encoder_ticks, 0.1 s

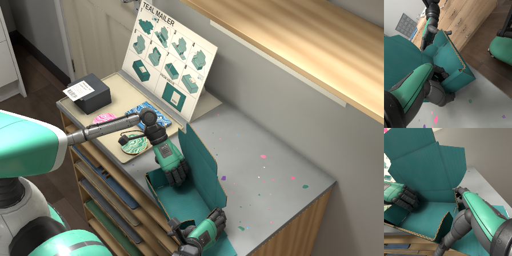R joints -2 28 -21 112 28 -29 57, 477 -73 847, 26 77 -59, 96 -25 9, 96, tips 13 -35 108, 21 130 107, 4 127 112, -12 127 108, -29 120 90. L joints 46 25 -37 73 76 -81 -82, 532 106 837, 15 -4 -99, 21 98 -1, 29, tips 14 -25 124, 21 -67 124, 4 -71 125, -12 -68 121, -27 -69 109. Torso joints 285. Base. Camera -103 -717 2083, 47 53 -70, 75 -66 1
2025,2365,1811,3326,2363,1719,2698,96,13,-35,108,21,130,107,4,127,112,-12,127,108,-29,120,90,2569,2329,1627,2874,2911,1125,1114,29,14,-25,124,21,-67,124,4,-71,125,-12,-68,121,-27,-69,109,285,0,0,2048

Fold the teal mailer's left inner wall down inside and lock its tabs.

2034,2351,1811,3321,2352,1701,2704,96,15,-31,110,21,127,109,4,129,109,-12,124,110,-29,120,89,2566,2326,1621,2867,2905,1131,1109,13,17,-39,121,21,-69,125,4,-69,125,-12,-68,121,-27,-69,109,284,0,0,2048
